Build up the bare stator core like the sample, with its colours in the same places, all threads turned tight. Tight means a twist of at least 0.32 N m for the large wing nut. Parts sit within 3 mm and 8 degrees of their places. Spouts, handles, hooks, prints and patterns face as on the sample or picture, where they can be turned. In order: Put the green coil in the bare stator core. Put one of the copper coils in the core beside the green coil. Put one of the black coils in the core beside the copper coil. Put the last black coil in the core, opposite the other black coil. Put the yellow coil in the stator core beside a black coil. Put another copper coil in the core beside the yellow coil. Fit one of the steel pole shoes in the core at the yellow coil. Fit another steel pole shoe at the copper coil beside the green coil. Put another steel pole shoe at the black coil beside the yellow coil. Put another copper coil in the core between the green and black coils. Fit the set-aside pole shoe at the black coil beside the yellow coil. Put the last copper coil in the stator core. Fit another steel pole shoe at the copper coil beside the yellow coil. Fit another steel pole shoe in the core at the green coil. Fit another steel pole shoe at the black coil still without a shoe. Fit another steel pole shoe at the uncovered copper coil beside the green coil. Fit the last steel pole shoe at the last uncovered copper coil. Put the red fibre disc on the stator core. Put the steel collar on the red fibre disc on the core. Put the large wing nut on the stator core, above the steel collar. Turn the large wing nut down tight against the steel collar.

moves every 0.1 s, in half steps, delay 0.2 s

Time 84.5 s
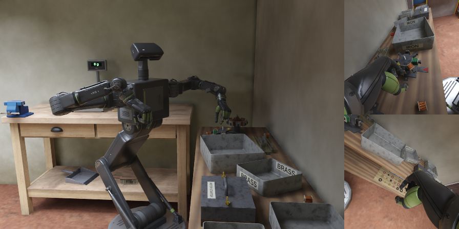C512 R466585586501600501598499481013t515527624i515567626m507543574r490540566l479539560e370560593 L568612711469594485458500591019t515477624i515429626m506457574r490460566l479461559e536561803

L460548548500526500500
L476544530502516499500
L491532513502508499500
L499518502
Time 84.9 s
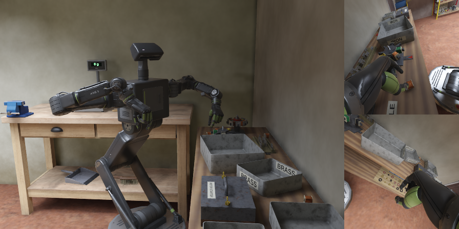C512 R466585586501600501598499481013t515527624i515567626m507543574r490540566l479539560e370560593 L558621724467594492477500597019t515477624i515429626m506457574r490460566l479461559e526560808

hold
hold
hold
L502510499501500502500
L504522501
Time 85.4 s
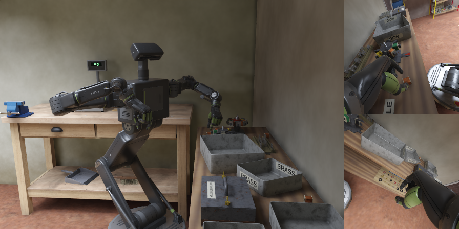C512 R466585586501600501598499481013t515527624i515567626m507543574r490540566l479539560e370560593 L557625725467594493479500598019t515477624i515429626m506457574r490460566l479461559e526560808

L504530501
L504532499500502500500
L502526499
L502518499
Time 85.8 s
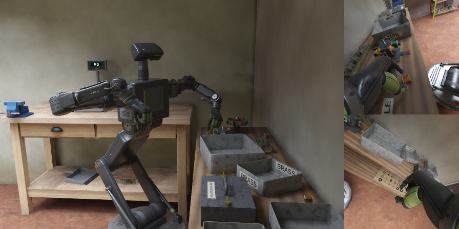C512 R466585586501600501598499481013t515527624i515567626m507543574r490540566l479539560e370560593 L558629725466594494479499598019t515477624i515429626m506457574r490460566l479461559e527560807

hold
L499502498
Lt500494500i500507500
hold
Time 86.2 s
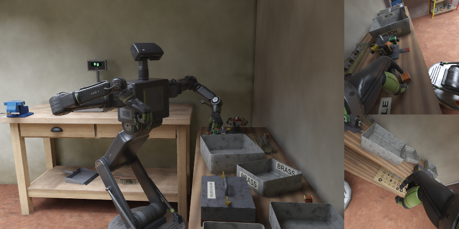C512 R466585586501600501598499481013t515527624i515567626m507543574r490540566l479539560e370560593 L558633725466594494480499598019t515477624i515429626m506457574r490460566l479461559e529560806

Lt500495500i500507500
Lt500495500i501507500
Lt500496499i501506498
Lt501488496i502513495m500500498r500500498l500499498
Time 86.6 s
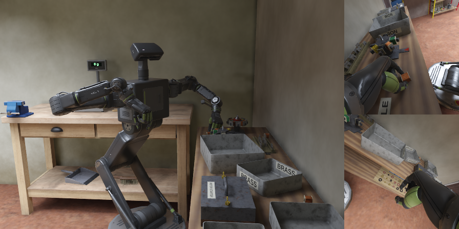C512 R466585586501600501598499481013t515527624i515567626m507543574r490540566l479539560e370560593 L558633725466594494480499598011t515472625i515435626m506457574r490460566l479461559e529560806

Lt502479493i503520492m500500497r500500497l501500497
Lt502478492i503520492m500500497l501499497
Lt502478493m500500497r500500497l501499497
Lm500500497r500500497
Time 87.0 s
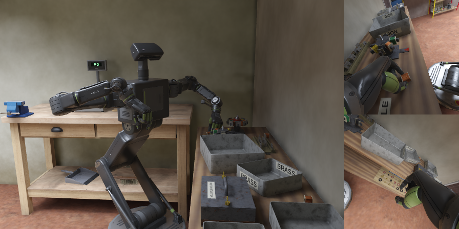C512 R466585586501600501598499481013t515527624i515567626m507543574r490540566l479539560e370560593 L558633725466594494480499598009t515471624i515438625m506457573r490459564l479461558e529560806

Lm500500497l500500498
Lm500500497r500500497l500500498
hold
L500496500m500500497r500499497l500499498
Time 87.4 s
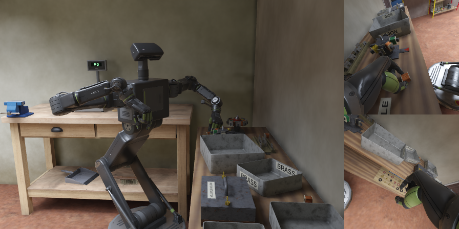C512 R466585586501600501598499481013t515527624i515567626m507543574r490540566l479539560e370560593 L558633725466594494480499598009t515471624i515438625m507456569r490460560l479460554e529560806

L500488500
L500478500m500500497r499499498
L499462498
L499452498m500499498r499499499l500499499e483504507
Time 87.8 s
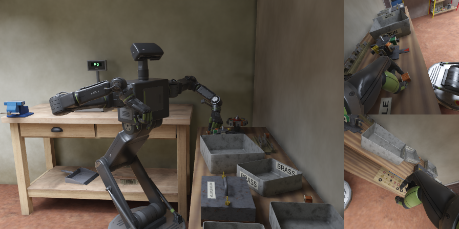C512 R466585586501600501598499481013t515527624i515567626m507543574r490540566l479539560e370560593 L558632725466594494480499598009t515471624i515438625m507456565r491459557l479459552e529560806

L500456500
L500470500
L502484499
L501496498
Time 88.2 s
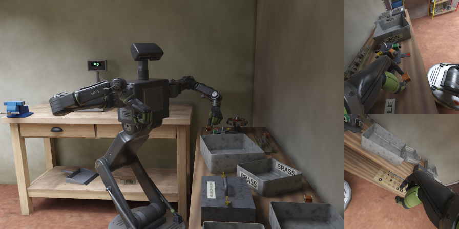C512 R466585586501600501598499481013t515527624i515567626m507543574r490540566l479539560e370561593 L558624725466594494480499598009t515471624i515438625m507455563r490458556l478458551e526561808

hold
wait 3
L502498499
hold
hold
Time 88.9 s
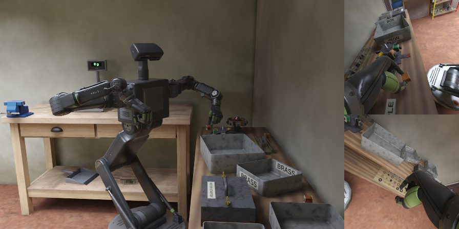C512 R466585586501600501598499481013t515527624i515567626m507543574r490540566l479539560e370561593 L558622725466594494480499598009t515471624i515438625m507455563r490458556l478458551e525560808

hold
B502502499
B506506496
L504500499 B508508494
B506506496
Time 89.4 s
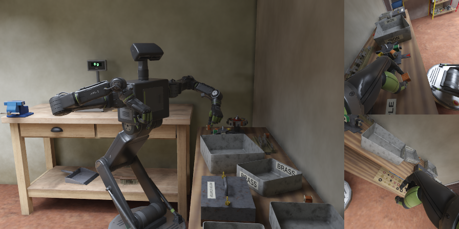C512 R466585586502600501598499481013t515527624i515567626m507543574r490540566l479539560e370561593 L558622725466594494480499598009t515471624i515438625m507455563r490458556l478458551e526560808

hold
hold
hold
hold
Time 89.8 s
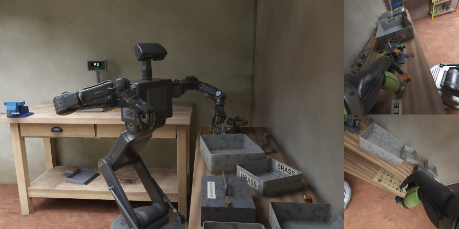C512 R470585586501600501598499480013t515527624i515567626m507543574r490540566l479539560e373561594 L563622724465594494481499598009t515471624i515438625m507455563r490458556l478458551e531561807

hold
hold
hold
hold
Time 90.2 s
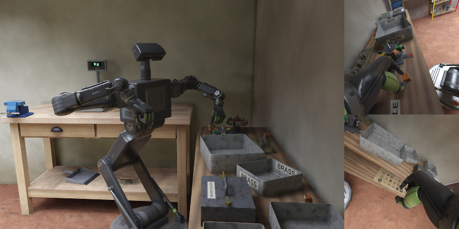C512 R468585586501600501598499480013t515527624i515567626m507543574r490540566l479539560e372561595 L562622724466594494481499598009t515471624i515438625m507455563r490458556l478458551e530561807

hold
L503482495
L509466489499502498500
L528452467501504498500
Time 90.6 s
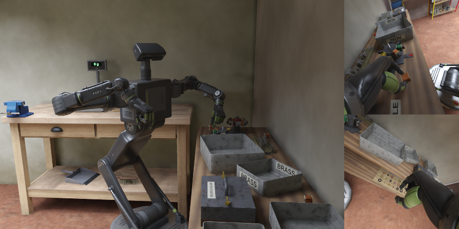C512 R468585586501600501598499480013t515527624i515567626m507543574r490540566l479539560e372561594 L562622724466594494481499598009t515471624i515438625m507455563r490458556l478458551e530561807

L547444446501506496500t503478492i503519493r500499500
L558450430500506494500
L565462424502506493500
L568474419502508493500
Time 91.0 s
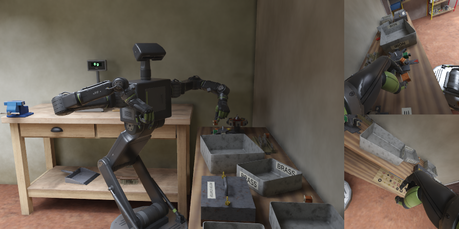C512 R468585586501600501598499480013t515527624i515567626m507543574r490540566l479539560e372561595 L568612717468595495484499599009t515471624i515438625m507455563r490458556l478458551e538561804

L570484419500508492500
L570496419500506492500
L568510421500506492500
L558534430500506492500
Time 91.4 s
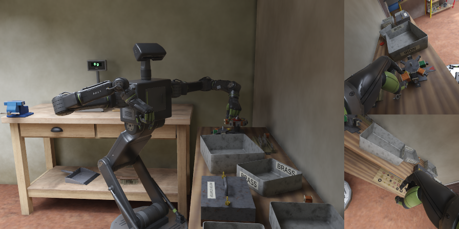C512 R469585586501600501598499480013t515527624i515567626m507543574r490540566l479539560e372561595 L582607700472596498490499599009t516470624i515437625m507455563r490457556l478458551e557562789

L548552444500506494500e540508440
L528552469501504496500
L510540491
L501524502
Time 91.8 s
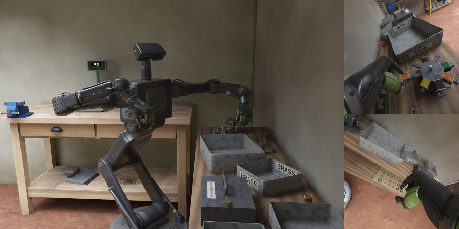C512 R469585585501600501598499480013t515527624i515567626m507543574r490540566l479539560e372561595 L596615684477597500495499600009t516470624i515437625m507455563r490457556l478458551e569565773

hold
L497498503499500498500
hold
hold
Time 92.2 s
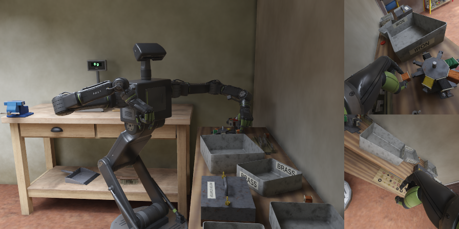C512 R469585586501600501598499480013t515527624i515567626m507543574r490540566l479539560e372561595 L597619683478597500495499600009t516470624i515437625m507455563r490457556l478458551e570566771

hold
hold
hold
L499496502
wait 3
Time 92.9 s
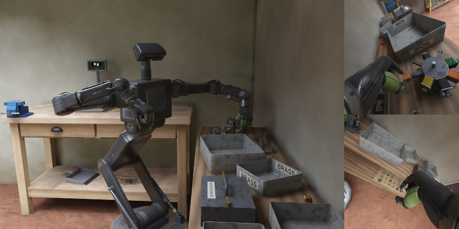C512 R469585585501600501598499480013t515527624i515567626m507543574r490540566l479539560e372561595 L597619684478598500495499600009t516470624i515437625m507455563r490457556l478458551e570566772

L493498504498500501500
L489498505499502502500
L489500503
L492500500
L493502498t502479493i504521493
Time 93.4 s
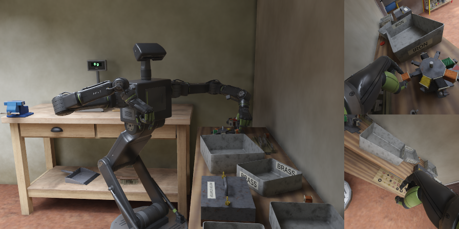C512 R469585585501600501598499480013t515527624i515567626m507543574r490540566l479539560e372561595 L596619684477597499496500600009t516470624i515437625m507455563r490457556l478458551e569566773

L494504495498502501500
L496502495500510508500
L497500497503518516500
L494502495501520518500
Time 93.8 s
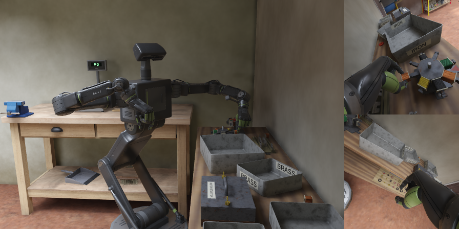C512 R469585585501600501598499480013t515527624i515567626m507543574r490540566l479539560e372561595 L594620684476597499498500600009t515470624i517437626m507455563r490457556l478458551e569566773

L493502496501518518500
L492500502
L492498507
L491498505500496500500
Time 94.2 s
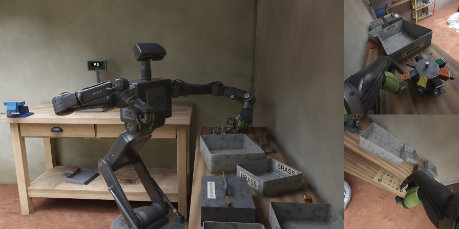C512 R469585585501600501598499480013t515527624i515567626m507543574r490540566l479539560e372561595 L593620683465593504510499599009t515470624i517437626m507455563r490457556l478458551e573568766

L490498501500492500500
L486498502500498500500
L480498504500504500500
L478498502
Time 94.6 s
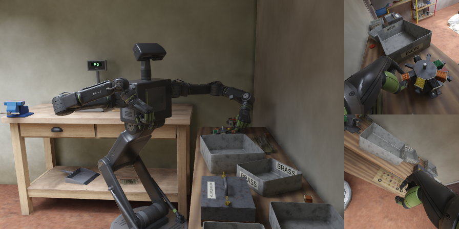C512 R469585585501600501598499480013t515527624i515567626m507543574r490540566l479539560e372561595 L591620683464593504508499600008t515469624i517437626m507455563r490457556l478458551e572568767

L478498502500502500500
L482498503t503480493i502522492
L490498501
hold
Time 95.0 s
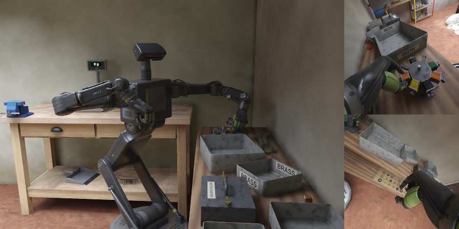C512 R469585585501600501598499480013t515527624i515567626m507543574r490540566l479539560e372561595 L586620684464593504511500599008t515469624i517437626m507455563r490457556l478458551e571568769

L496498501
L496498501
hold
Lt502485495i502516494
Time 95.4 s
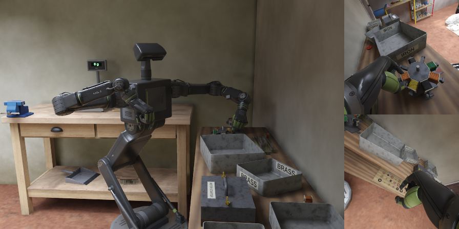C512 R469585585501600501598499480013t515527624i515567626m507543574r490540566l479539560e372561595 L586620684464593504510499599009t515470624i515436626m507455563r490457556l478458551e571567770

Lt501495499i501506499
Lt500501500i500499500
Lt500503500i500497500
Li500497500
hold
L500496500i500498500m500501502r500501502l500501501
L500486500i500499499m500501506r500503503l500502504
L500474500r500502506l501503504
